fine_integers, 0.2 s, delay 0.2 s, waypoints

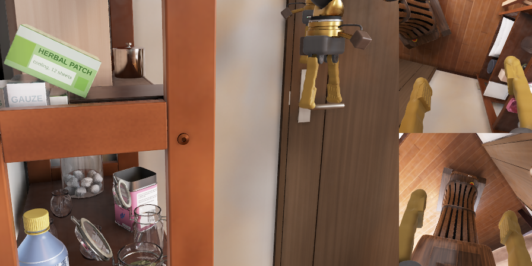R 428 46 332, 0 0 -100, 0 -100 0, 100. L 281 339 278, -4 5 -100, 7 100 4, 100. Camera -39 1127 429, 60 -76 -26, -78 -62 0
42818,4571,33240,31399,13,-6,10000,28106,33852,27831,-1075,-30977,-686,10000

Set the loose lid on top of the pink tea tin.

42866,4599,33288,31403,11,-2,10000,34481,34397,24652,-4966,-29462,-3301,10000
